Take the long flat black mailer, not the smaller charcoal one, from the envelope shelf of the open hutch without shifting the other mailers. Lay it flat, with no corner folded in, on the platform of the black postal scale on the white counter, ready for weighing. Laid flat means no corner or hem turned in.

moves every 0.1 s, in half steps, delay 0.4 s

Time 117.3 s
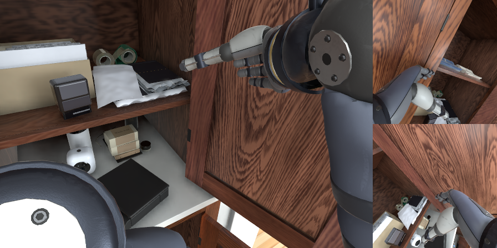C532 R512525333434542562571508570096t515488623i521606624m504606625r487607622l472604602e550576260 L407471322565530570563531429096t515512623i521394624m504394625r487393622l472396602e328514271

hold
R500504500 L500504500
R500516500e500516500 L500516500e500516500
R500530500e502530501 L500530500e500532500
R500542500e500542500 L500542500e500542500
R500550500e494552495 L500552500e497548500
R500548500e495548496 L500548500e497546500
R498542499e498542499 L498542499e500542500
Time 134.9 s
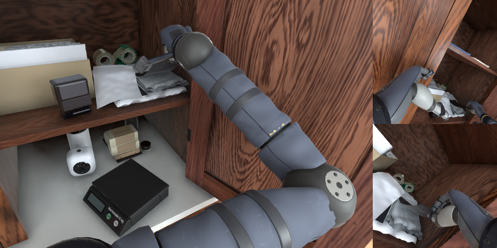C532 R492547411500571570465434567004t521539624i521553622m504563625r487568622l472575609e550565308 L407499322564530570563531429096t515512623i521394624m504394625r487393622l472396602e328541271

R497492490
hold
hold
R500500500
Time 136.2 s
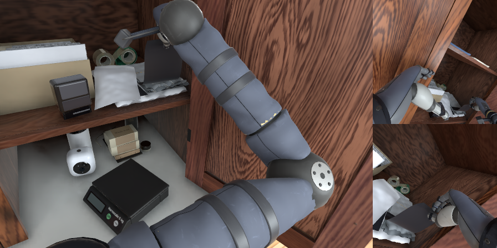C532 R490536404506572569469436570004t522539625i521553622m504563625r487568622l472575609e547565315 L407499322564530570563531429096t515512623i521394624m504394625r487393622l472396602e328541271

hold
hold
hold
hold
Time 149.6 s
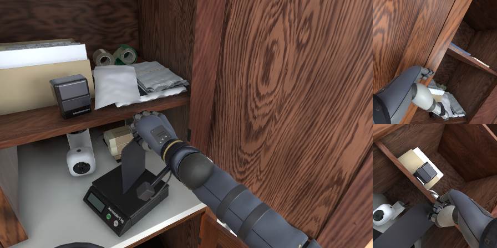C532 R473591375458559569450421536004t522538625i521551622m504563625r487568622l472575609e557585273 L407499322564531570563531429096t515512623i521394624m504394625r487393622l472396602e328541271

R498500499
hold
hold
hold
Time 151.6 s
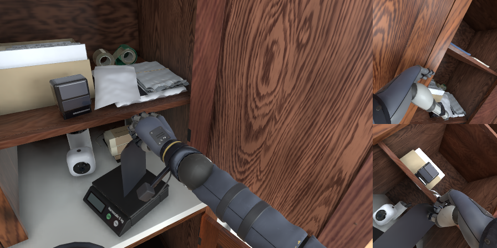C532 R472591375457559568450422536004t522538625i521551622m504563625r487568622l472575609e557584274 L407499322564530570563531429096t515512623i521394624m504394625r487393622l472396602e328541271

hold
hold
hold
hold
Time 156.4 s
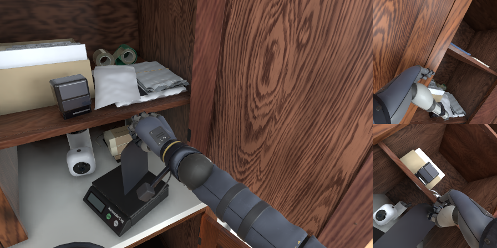C532 R472591375457559568450422536004t522538625i521551622m504563625r487568622l472575609e557584274 L407499322564530570563531429096t515512623i521394624m504394625r487393622l472396602e328541271

hold
Ri499495498
hold
hold
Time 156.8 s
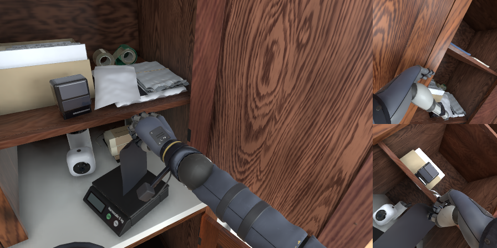C532 R472591375457559568450422536004t522538625i521551622m504563625r487568622l472575609e557584274 L407499322564530570563531429096t515512623i521394624m504394625r487393622l472396602e328541271

hold
hold
hold
hold
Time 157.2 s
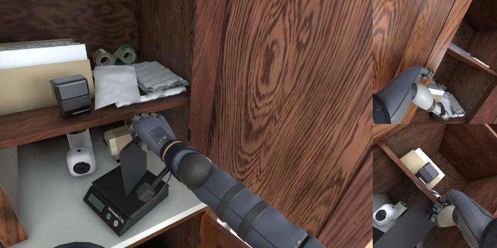C532 R472591375457559568450422536004t522538625i521551622m504563625r487568622l472575609e557584274 L407499322564530570563531429096t515512623i521394624m504394625r487393622l472396602e328541271

hold
hold
hold
hold
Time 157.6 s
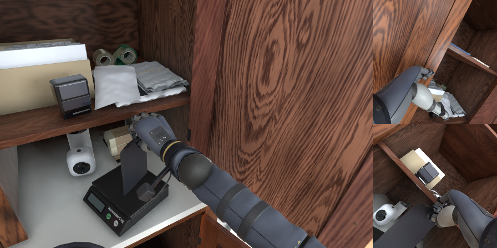C532 R472591375457559568450422536004t522538625i521550622m504563625r487568622l472575609e557584274 L407499322564530570563531429096t515512623i521394624m504394625r487393622l472396602e328541271

hold
hold
hold
hold
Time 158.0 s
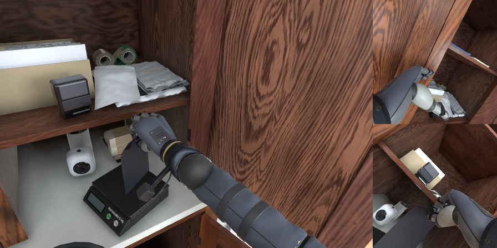C532 R472591375457559568450422536004t522538625i521550622m504563625r487568622l472575609e557584274 L407499322564530570563531429096t515512623i521394624m504394625r487393622l472396602e328541271

hold
hold
hold
hold
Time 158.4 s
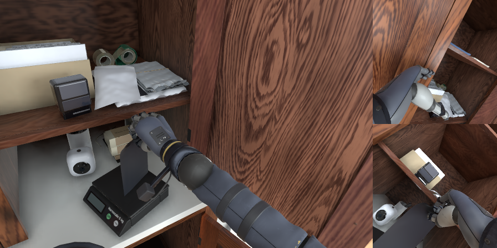C532 R472591375457559568450422536004t522538625i521550622m504563625r487568622l472575609e557584274 L407499322564530570563531429096t515512623i521394624m504394625r487393622l472396602e328541271

hold
hold
hold
hold
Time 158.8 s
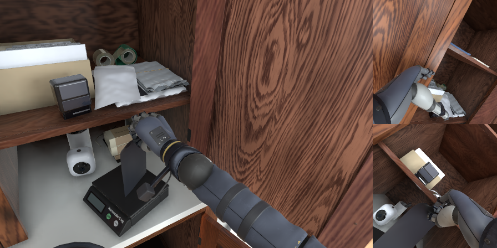C532 R472591375457559568450422536004t522538625i521550622m504563625r487568622l472575609e557584274 L407499322564530570563531429096t515512623i521394624m504394625r487393622l472396602e328541271

hold
hold
hold
hold
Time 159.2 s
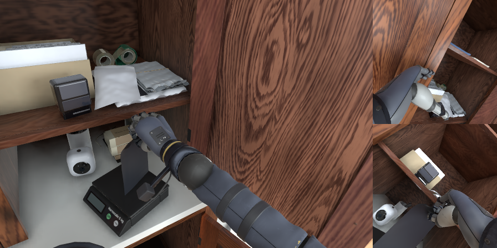C532 R472591375457559568450422536004t522538625i521550622m504563625r487568622l472575609e557584274 L407499322564530570563531429096t515512623i521394624m504394625r487393622l472396602e328541271

hold
hold
hold
hold
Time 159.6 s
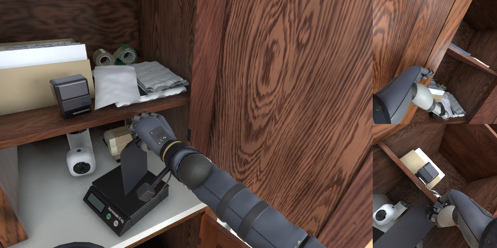C532 R472591375457559568450422536004t522538625i521550622m504563625r487568622l472575609e557584274 L407499322564530570563531429096t515512623i521394624m504394625r487393622l472396602e328541271

hold
hold
hold
hold
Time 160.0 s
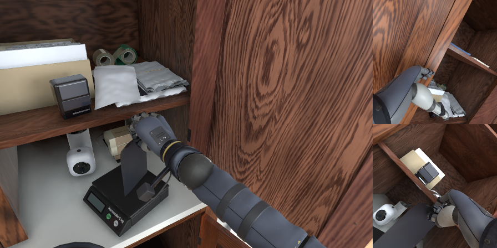C532 R472591375457559568450422536004t522538625i521550622m504563625r487568622l472575609e557584274 L407499322564530570563531429096t515512623i521394624m504394625r487393622l472396602e328541271

hold
hold
hold
hold
hold
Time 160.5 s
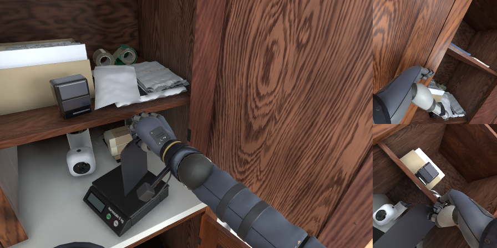C532 R472591375457559568450422536004t522538625i521550622m504563625r487568622l472575609e557584274 L407499322564530570563531429096t515512623i521394624m504394625r487393622l472396602e328541271

hold
hold
hold
hold
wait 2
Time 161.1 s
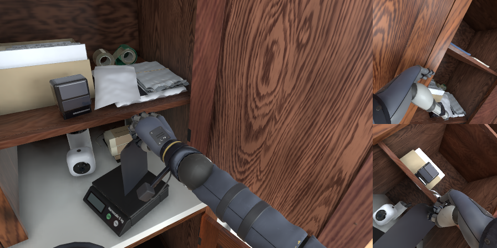C532 R472591375457559568450422536004t522538625i521550622m504563625r487568622l472575609e557584274 L407499322564530570563531429096t515512623i521394624m504394625r487393622l472396602e328541271

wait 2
R498502506502500504500
R494504515503500510500
R483508520502500514500
R475512521504498515500
R469514522504496515500
